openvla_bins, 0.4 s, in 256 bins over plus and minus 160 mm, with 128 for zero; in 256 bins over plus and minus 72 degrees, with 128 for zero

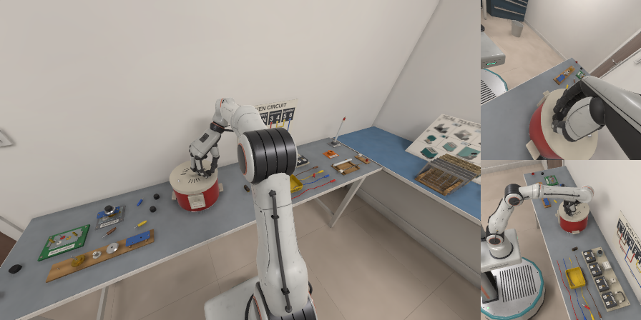R -148 53 740, 1 80 60, -79 38 -49, 17, tips 21 47 176, 34 84 178, 9 85 178, -15 61 79, -31 60 72. Camera 682, 0 -79 -61

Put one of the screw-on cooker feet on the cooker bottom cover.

128 129 127 128 128 128 4 128 128 128 128 128 128 128 128 128 128 128 128 128 128 128
